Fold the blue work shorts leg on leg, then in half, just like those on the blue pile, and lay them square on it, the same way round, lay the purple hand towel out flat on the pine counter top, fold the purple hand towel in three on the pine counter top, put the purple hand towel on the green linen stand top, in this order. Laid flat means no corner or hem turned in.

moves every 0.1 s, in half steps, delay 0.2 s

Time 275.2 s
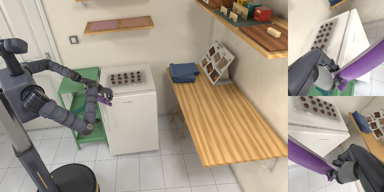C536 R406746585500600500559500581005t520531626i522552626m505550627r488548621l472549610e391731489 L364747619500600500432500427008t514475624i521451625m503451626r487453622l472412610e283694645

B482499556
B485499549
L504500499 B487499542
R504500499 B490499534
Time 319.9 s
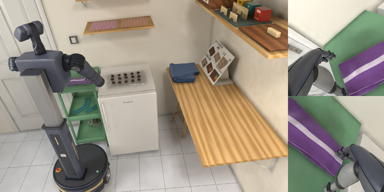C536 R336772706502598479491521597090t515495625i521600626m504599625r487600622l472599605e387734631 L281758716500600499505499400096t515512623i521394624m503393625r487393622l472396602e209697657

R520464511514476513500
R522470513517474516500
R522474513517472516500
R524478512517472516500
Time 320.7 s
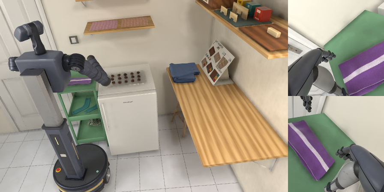C536 R344758712488599497456497590090t515495625i521600626m504599625r487600622l472599605e402731627 L281758716500600499505499400096t515512623i521394624m503393625r487393622l472396602e209697657

R523492510517474516500
R521494509516474514500
R521496509516472514500
R519496509517472516500
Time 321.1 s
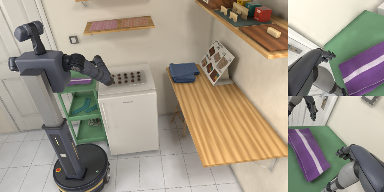C536 R348756715476597505441481578090t515495625i521600626m504599625r487600622l472599605e408729624 L281758716500600499505499400096t515512623i521394624m503393625r487393622l472396602e209697657

R519498507517474516500
R516500506517474516500
R516500504517472516500
R514500505516472514500
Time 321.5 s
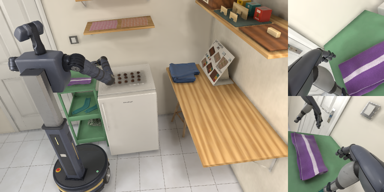C536 R352755717464592511430465562090t515495625i521600626m504599625r487600622l472599605e410728624 L281758716500600499505499400096t515512623i521394624m503393625r487393622l472396602e209697657

R513502503516472514500
R511502501517472516500
R511502501517474516500
R509502502516474514500
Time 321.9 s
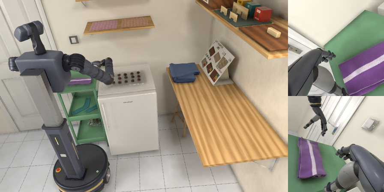C536 R355755718451586513424450542090t515495625i521600626m504599625r487600622l472599605e407728627 L281758716500600499505499400096t515512623i521394624m503393625r487393622l472396602e209697657

R508504500516474512500
R504502501511484510500
hold
hold
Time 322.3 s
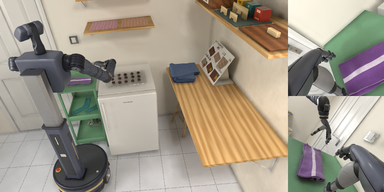C536 R356755718439578513425437520090t515495625i521600626m504599625r487600622l472599605e403726633 L281758716500600499505499400096t515512623i521394624m503393625r487393622l472396602e209697657

hold
R499482496497512495500t500493498i500506499m500507500r500507500l500505497 L498480494502500501500
R497464490493522489500 L495462489504502501500
R495458483491528490500 L493456481506504500500
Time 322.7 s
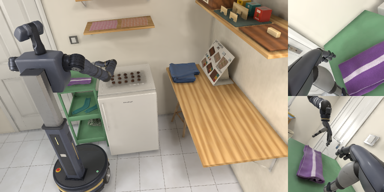C536 R356755718437576513425436517090t515495625i521600626m504599625r487600622l472599605e402725634 L281758716500600499505499400096t515512623i521394624m503393625r487393622l472396602e209697657

R492462477492528492500 L491460473
R489466474494528491500 L490462470504502499500
R488470472494528491500e539498452 L489466468504504499500
R488474470492528492500 L487470468504504501500
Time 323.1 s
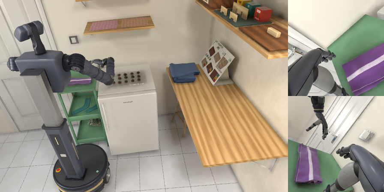C536 R356747716446582519426443535096t515488623i521605624m504606625r487606622l472602604e409729624 L279750712500600503503503400096t515512623i521394624m503393625r487393622l472396602e205694656

R487476468492526492500 L487472466504504501500
R488478470494526491500 L488476464504504501500
R490482470494528491500 L489480466504504499500
R490486472492528492500 L490482470504502499500
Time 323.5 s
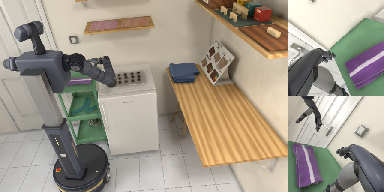C536 R353742710456586524431450552096t515488623i521605624m504606625r487606622l472602604e417728614 L277743706500600506501506400096t515512623i521394624m503393625r487393622l472396602e200692652

R491486473492528492500 L492484469504502501500e480486487
R491490475491528490500 L493488473504504501500
R492490479491528490500 L494490477504504501500
R493492481491526490500 L496490478504504499500
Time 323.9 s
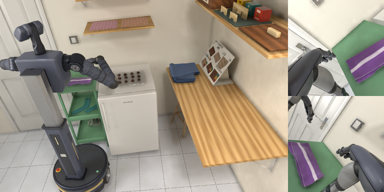C536 R352738704467590527440458568096t515488623i521605624m504606625r487606622l472602604e420727609 L275739699500600510498510401096t515512623i521394624m503393625r487393622l472396602e195689648

R495494483494526491500 L496492478504502499500
R496496485494528491500 L495496483506502500500
R496496485491528490500 L498498486504504501500
R497498488491528490500 L499498488504504501500
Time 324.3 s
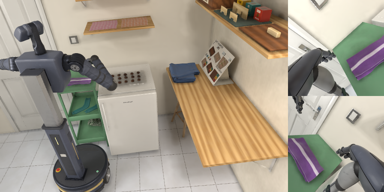C536 R351737699479594527453466581096t515488623i521605624m504606625r487606622l472602604e416731607 L274737694501599513496513401096t515512623i521394624m503393625r487393622l472396602e193688645

R498498492493526489500 L499500490504504499500
R498500494496516493500
hold
hold
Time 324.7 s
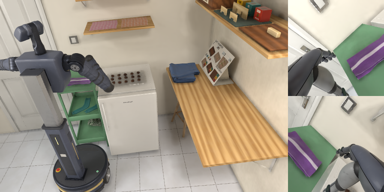C536 R351737697490596525467473590096t515488623i521605624m504606625r487606622l472602604e409735609 L273736692501599517494517402096t515512623i521394624m503393625r487393622l472396602e191688643

hold
hold
hold
hold
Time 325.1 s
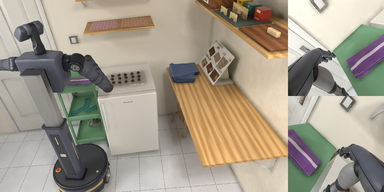C536 R351737696493597525471474592096t515488623i521605624m504606625r487606622l472602604e408736610 L273736691501599517493517402096t515512623i521394624m503393625r487393622l472396602e191688643

hold
hold
hold
hold
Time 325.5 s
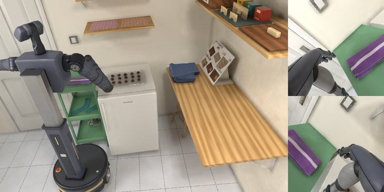C536 R351737696493597525470474592096t515488623i521605624m504606625r487606622l472602604e408736610 L273736691501599517493517402096t515512623i521394624m503393625r487393622l472396602e191688643

hold
hold
hold
hold
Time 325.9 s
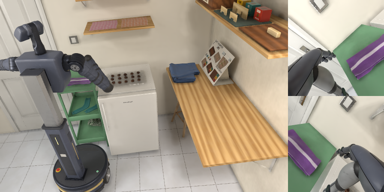C536 R351737696493597525470474592096t515488623i521605624m504606625r487606622l472602604e408736610 L273736691501599517493517402096t515512623i521394624m503393625r487393622l472396602e191688643

hold
hold
hold
hold
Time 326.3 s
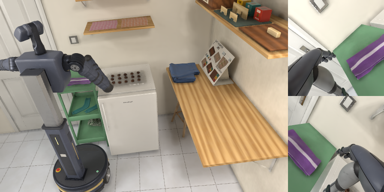C536 R351737696493597525470474592096t515488623i521605624m504606625r487606622l472602604e408736610 L273736691501599517493517402096t515512623i521394624m503393625r487393622l472396602e191688643

done
